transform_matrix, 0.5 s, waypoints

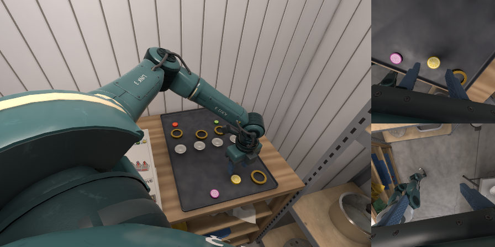R 113 -427 437, 0 0 -100, -34 -94 0, 110. L 468 227 84, 0 1 -100, 97 -23 0, 54. Base. Head 50 42. Camera 83 64 634, 48 57 -67, 77 -64 0
right matrix: 0.942 -0.336 -0.002 0.113 -0.336 -0.942 0.000 -0.427 -0.001 0.001 -1.000 0.437; gripper: 0.110
left matrix: 0.232 0.973 0.000 0.468 0.973 -0.232 0.013 0.227 0.012 -0.003 -1.000 0.084; gripper: 0.054
base: 0.000 0.000 0.000
head: 0.872 0.731

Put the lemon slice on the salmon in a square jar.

right matrix: 0.942 -0.336 -0.002 0.113 -0.336 -0.942 0.000 -0.427 -0.002 0.001 -1.000 0.437
left matrix: 0.237 0.971 0.003 0.470 0.971 -0.237 0.009 0.218 0.009 0.001 -1.000 0.034
head: 0.870 0.731
